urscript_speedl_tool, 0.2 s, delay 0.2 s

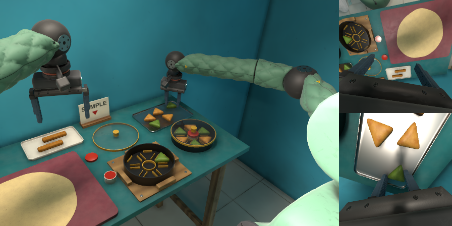R 52 654 1126, 0 100 0, -96 0 26, 45. L -261 422 633, 0 100 0, -96 0 -27, 110. Camera 682, 3 53 85, 100 -6 0

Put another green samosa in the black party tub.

speedl(in_tool([0.012, 0.003, -0.101, 0.00, 0.00, 0.00]), a=5) # right
rq_move(158) # right
speedl(in_tool([0.000, 0.000, 0.000, 0.00, 0.00, 0.00]), a=5) # left
rq_move(0) # left
